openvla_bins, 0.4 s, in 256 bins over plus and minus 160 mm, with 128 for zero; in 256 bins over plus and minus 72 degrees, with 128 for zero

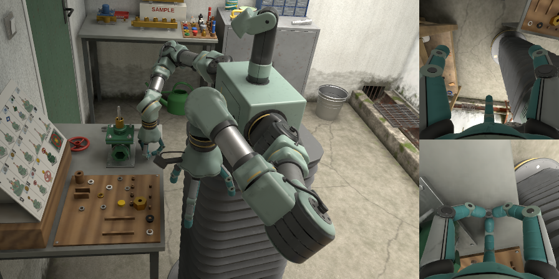R -252 67 1568, -8 81 57, 73 44 -52, 14, tips 0 -16 132, 13 7 133, -12 7 132. L -27 131 859, -9 82 57, -73 -44 52, 142, tips 0 82 147, 71 -41 147, -71 -41 147. Base. Camera 967, 9 -81 -57

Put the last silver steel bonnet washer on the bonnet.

129 115 118 128 128 128 0 128 128 128 128 128 128 128 128 128 128 128 128 128 128 128 255 128 128 128 128 128 128 128 128 128 128 128 128
